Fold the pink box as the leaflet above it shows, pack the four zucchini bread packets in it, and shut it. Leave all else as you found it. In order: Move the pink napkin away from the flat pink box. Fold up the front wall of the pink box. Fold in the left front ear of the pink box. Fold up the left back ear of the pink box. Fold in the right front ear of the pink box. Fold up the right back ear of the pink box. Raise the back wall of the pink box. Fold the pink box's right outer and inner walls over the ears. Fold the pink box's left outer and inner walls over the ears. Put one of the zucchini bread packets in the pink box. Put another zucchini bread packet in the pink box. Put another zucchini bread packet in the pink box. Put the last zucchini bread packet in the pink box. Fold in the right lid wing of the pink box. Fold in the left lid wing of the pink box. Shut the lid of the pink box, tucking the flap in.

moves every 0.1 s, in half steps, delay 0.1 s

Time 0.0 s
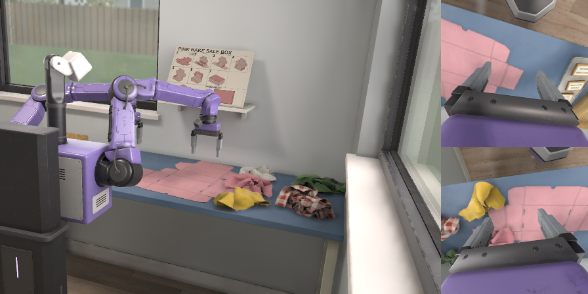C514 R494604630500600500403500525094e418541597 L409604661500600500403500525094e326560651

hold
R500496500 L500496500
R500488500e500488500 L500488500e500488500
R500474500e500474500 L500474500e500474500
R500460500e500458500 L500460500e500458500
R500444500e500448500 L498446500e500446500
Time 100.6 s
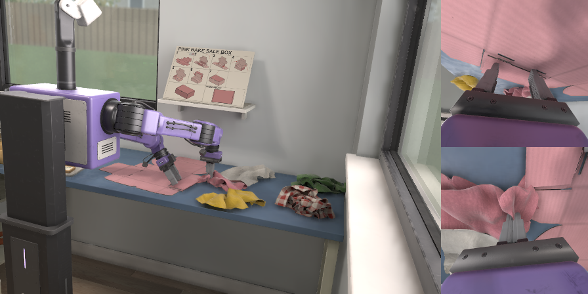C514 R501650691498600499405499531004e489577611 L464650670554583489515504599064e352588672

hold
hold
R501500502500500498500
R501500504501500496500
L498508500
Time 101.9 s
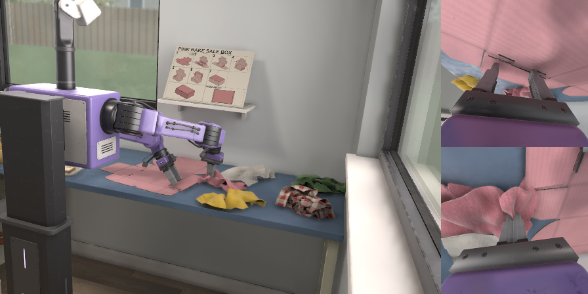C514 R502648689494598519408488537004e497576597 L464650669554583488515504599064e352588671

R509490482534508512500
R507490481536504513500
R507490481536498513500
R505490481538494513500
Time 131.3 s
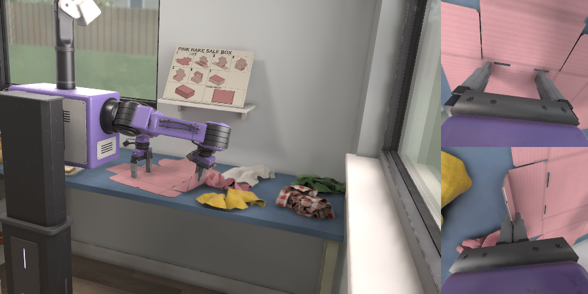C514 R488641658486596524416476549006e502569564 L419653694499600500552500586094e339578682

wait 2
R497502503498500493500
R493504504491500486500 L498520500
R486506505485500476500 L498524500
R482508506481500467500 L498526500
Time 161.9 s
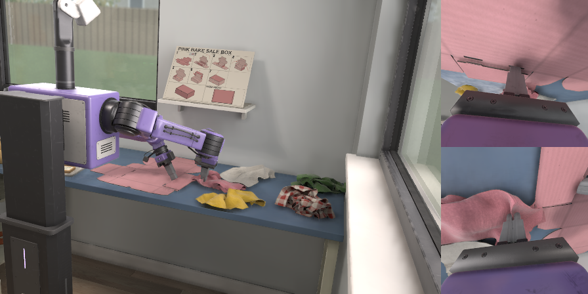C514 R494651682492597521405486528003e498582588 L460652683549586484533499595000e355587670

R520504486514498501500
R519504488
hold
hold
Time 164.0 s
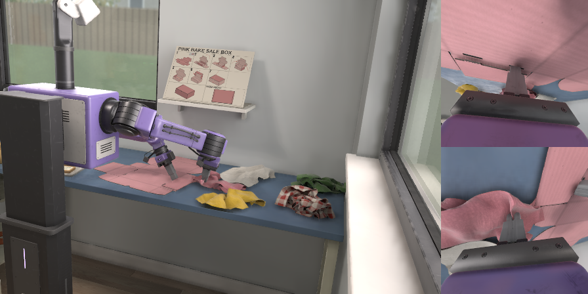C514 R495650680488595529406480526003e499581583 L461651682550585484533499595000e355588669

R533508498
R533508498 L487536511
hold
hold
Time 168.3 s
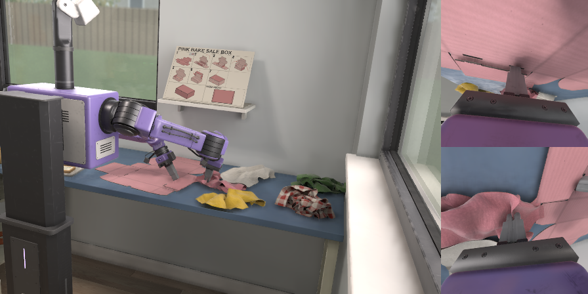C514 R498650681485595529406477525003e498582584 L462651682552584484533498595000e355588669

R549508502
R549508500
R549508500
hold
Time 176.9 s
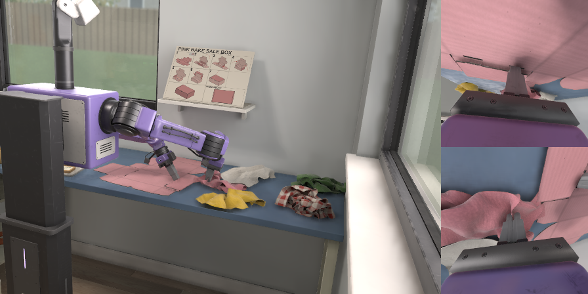C514 R499650681485595529406477526003e498582585 L463651682553583484533498595000e355588669

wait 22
R540508495
R536508496 L473542516
R528508496 L473538516
R521508497 L473536516
R515506497 L473532516
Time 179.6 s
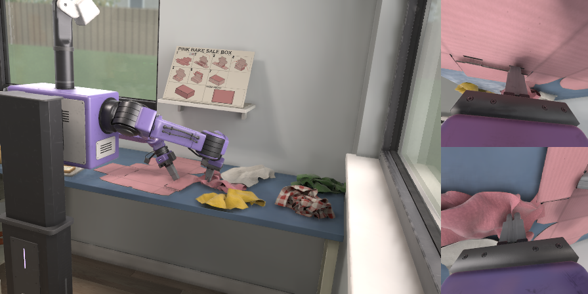C514 R499650681486595529406478526003e498582584 L463651682552584484533498595000e355588669

R508506500 L473530516
R502504500 L473526516e496506501
R496504501 L473524516
R494504501 L478520515
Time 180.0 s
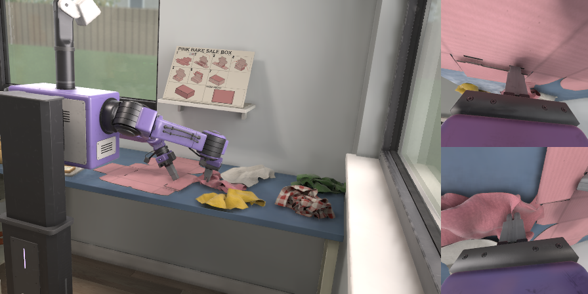C514 R496650681487595528406480526003e499582584 L462651682551585484533498594000e355588669

R496502501 L480518514
R494504501 L483516512
R489504502 L481514510
R489502502 L478514507
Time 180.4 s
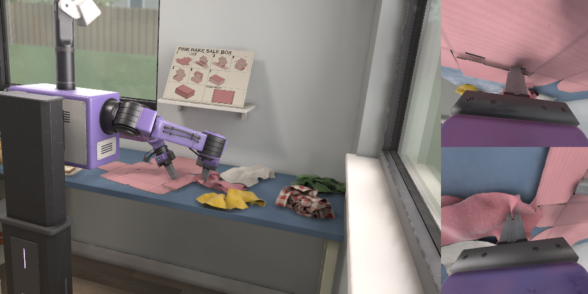C514 R494650681490595528405482526002e499581584 L460651683549586484533499595000e354588670

R487502503 L474516506
R486502505 L477516503501498506500
R486502505 L477516501499496506500
R489502503 L483516502494486507500
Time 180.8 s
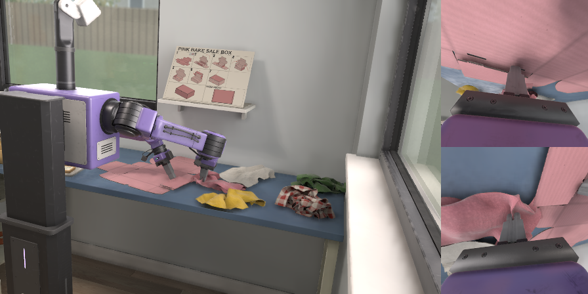C514 R492650682491596528405483527002e499581584 L457651683548586485532499595000e351588672

L487516503488476507500
L495514505483466510500
L498514508481460512500
L500514508478456513500e513502491
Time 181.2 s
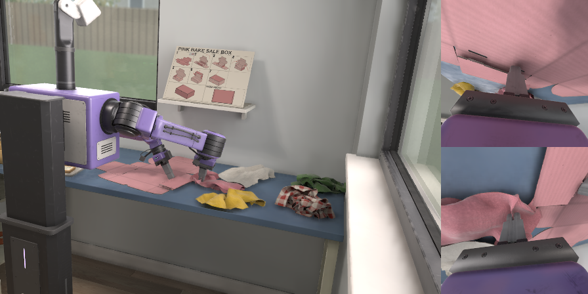C514 R491650682491596528405483526002e499581584 L456651683548587485519507598000e350587673

L502514509479454511500e510500492
Re498506500 L502514507479454511500e510500492
L503512505479454511510e512496495
L503512505479452511507e511494497
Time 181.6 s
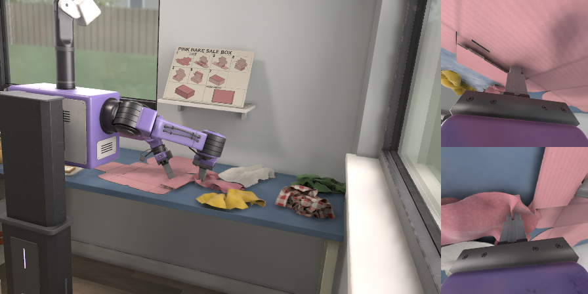C514 R491650682491596528405483526002e499582584 L457651684547587486496518598007e351586672

L503514505479452511500e512500495
L505512505479452511500
L505512505479452511506
L505512505479452511500
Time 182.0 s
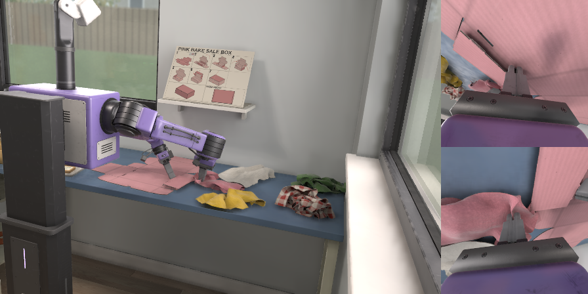C514 R491650682491596528405483526002e498582584 L457651684546588488472528592004e353586672

L505512505479452511500
R501504502 L504514507479452509500
L504512509479452509506
L504512509479452509500
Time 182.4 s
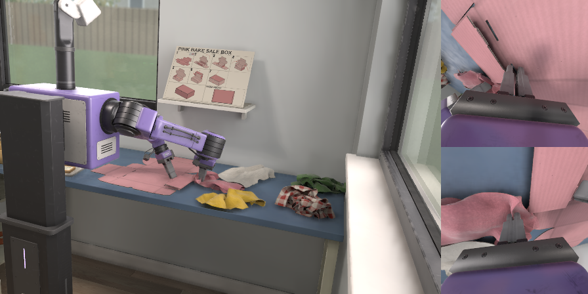C514 R491650682491596528405483526002e498582584 L458650685545588489450535579015e354584672

L504514509479452509500
L503514511479452509500e513502491
L503512511479452509508e513504489
L503512511479454509500
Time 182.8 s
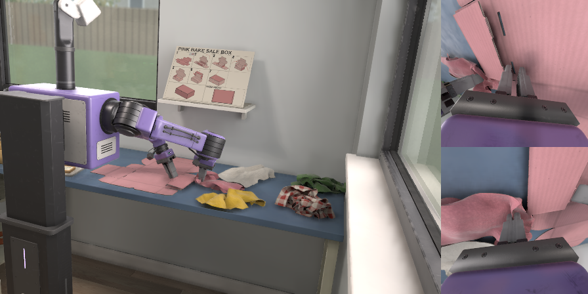C514 R491650682491596528405483527002e498582584 L459650686545589490432541561022e355583671

L503516511481456510500
L504516509486466507500
L502514507490476506500
L501512504495486503500
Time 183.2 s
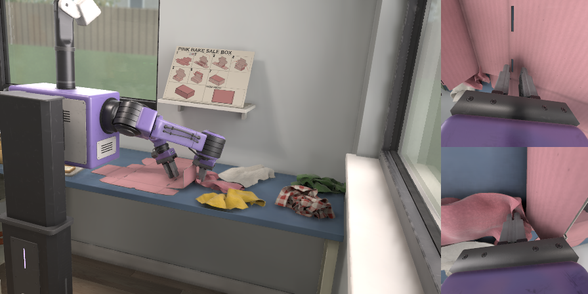C514 R491650682491596528405483526002e498582584 L459651687543590490421543544023e357583670

hold
hold
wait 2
R500502502501500504500
R499502504502500509500 L500514500
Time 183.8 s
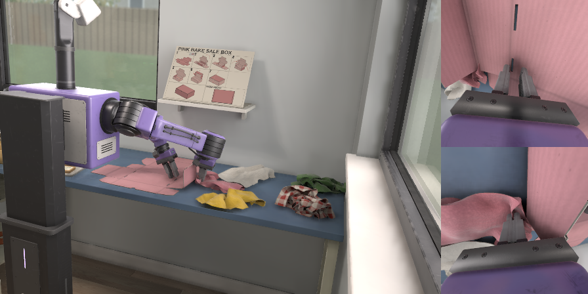C514 R491650682491596528405483526002e498582584 L459651687543590491419543541023e357583670

R497500505502500517500 L496514501
R496500507501500523500 L489516503
R494500509502498527500 L480516505
R496498509502498527500 L471514507
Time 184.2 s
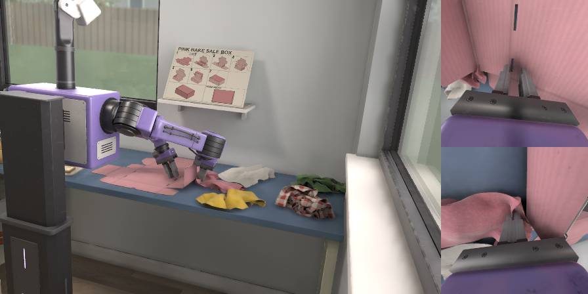C514 R491650682483594529407475526002e498582585 L459651687543590491419543541023e356583671

R496498509502498527500 L467508508
R496498509502500525500 L469500507
R496500507501500521500 L476482506
R497500505 L487462503500500500509e477488519
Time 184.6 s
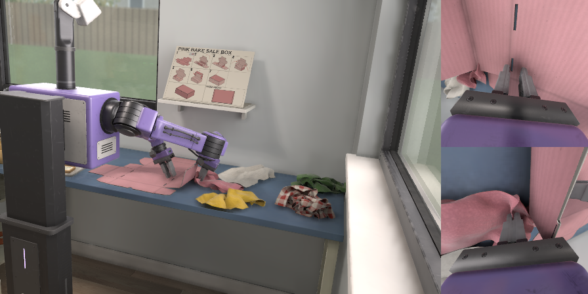C514 R490650683470591529411463525002e498583586 L455650688543590491419543541023e351582675

L497438495499496496500
L503416486496494493519
L508400477495490488500
L510394474493488486527e471458526
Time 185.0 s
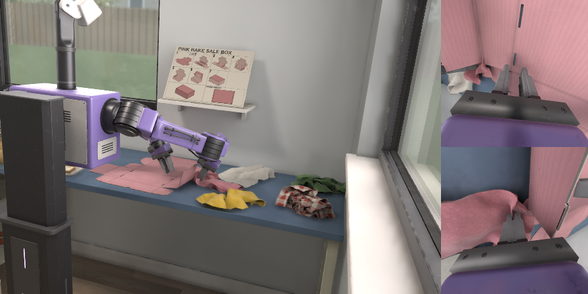C514 R490650684466590529412459525002e498584586 L454642688545589491419545539023e347578678

L517400471494488484500e479464520
L524414471494488484500
L538444470493492486500
L550474471493494486504
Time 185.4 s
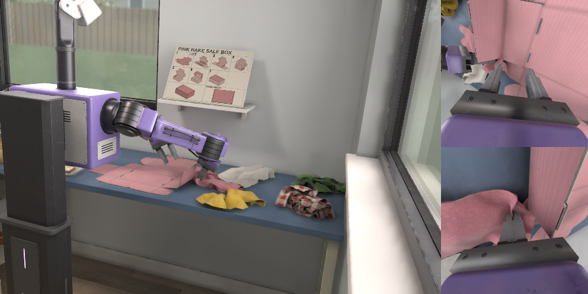C514 R490650684467590529412459525002e498583586 L457627684552585491421552532050e345573680

L560500471495498488500
R500500500500500502500 L561514476497500489500
L555524478e542524469
L544532482
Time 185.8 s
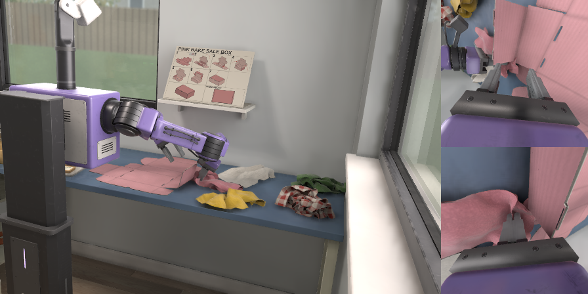C514 R490650684466589529413459525002e498584586 L465626679557581490424558530054e351574677

L534536486499500498500
L530540489
L528540488
L528540488
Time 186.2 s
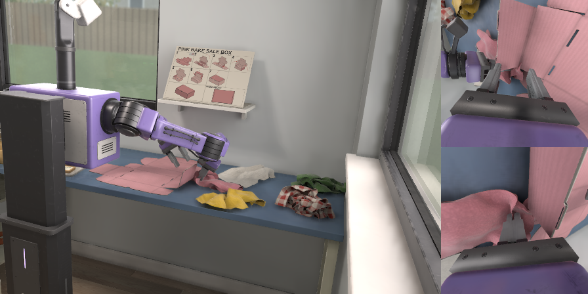C514 R490650684466589529413458525002e498584586 L471632677559580489425559529054e356578672

L523536489
L518528494
L511518497
hold
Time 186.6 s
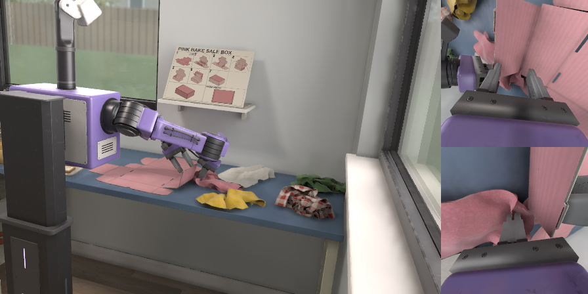C514 R490650684466589529413458525002e498584586 L474637676559580489425559529054e360580669

hold
hold
L500500500
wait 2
R500500500
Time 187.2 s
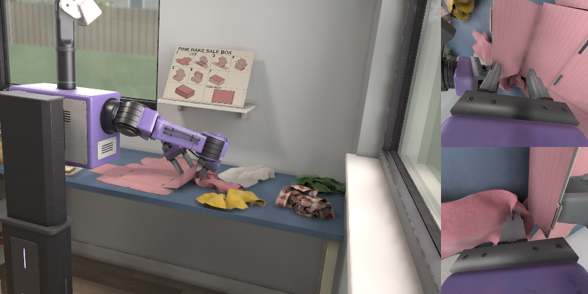C514 R490650684466589529413458525002e498584586 L475638676559580489425559529054e361580668

hold
R499500498
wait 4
R498498501
R497498503 L497500503 B500500498
R494498507500498500500 L495500505500498500500 B500500494
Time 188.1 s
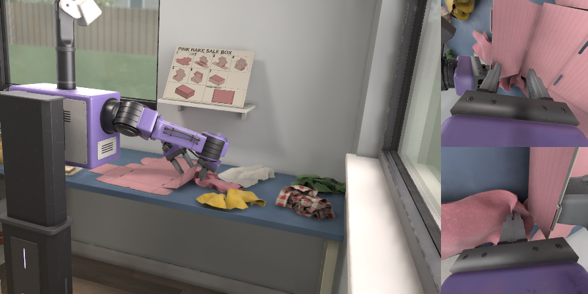C514 R490650684466589529413458525002e498584586 L475638676559580489425559529054e361580668

R491500510 L492500508 B500500488
R489500512500496500500 L489500510500496500500 B500500484
R486500515 L487500513500496500500 B500500481
R480500522500494500500e490512522 L483500519500494500500e480506516 B500500479
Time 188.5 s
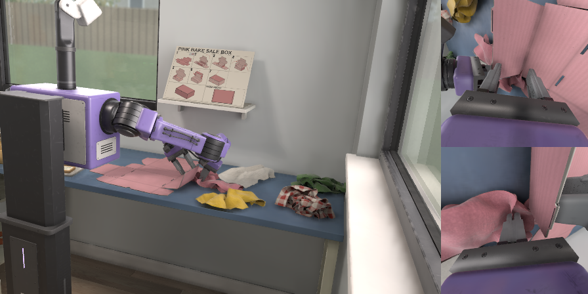C514 R492650680467589530413458528002e497584583 L477638673558580488426559531054e363580670

R474500531500494500500 L477500525500494500500 B500500477
R471498536500492500500 L472500532500492500500 B500500477
R465498541500492500500 L468500538500490500500 B500500479
R465498543500490500500 L466498539500490500500 B500500481
